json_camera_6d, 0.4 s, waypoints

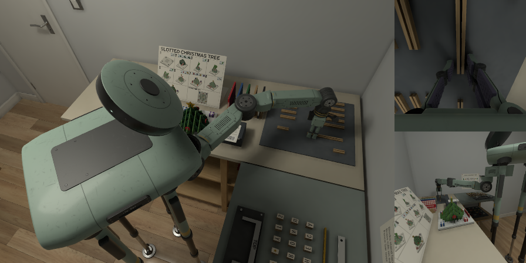R 593 5 1317, 8 63 77, -34 75 -57, 28. Base. Camera 1097, -9 -63 -77
{"arm": {"position": [0.593, 0.005, 1.317], "rotation": [0.937, 0.213, -0.276, -0.338, 0.748, -0.571], "gripper": 0.028}, "base": [0.000, 0.000, 0.000]}

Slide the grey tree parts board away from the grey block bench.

{"arm": {"position": [0.583, -0.025, 1.277], "rotation": [0.937, 0.213, -0.276, -0.338, 0.748, -0.571], "gripper": 0.068}, "base": [0.000, 0.000, 0.000]}
